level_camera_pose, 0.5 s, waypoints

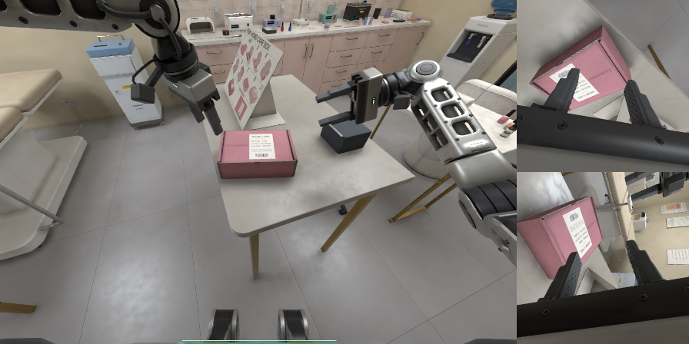R 161 234 410, -94 34 -3, -34 -94 -1, 60. L -117 235 360, 13 98 18, -73 -3 69, 60. Base. Head 0 49. Camera 435, 0 75 66, 100 0 0
R540559353406534497466406499060 L471559340513598518427497569060 B500500500 E500500

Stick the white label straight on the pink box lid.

done
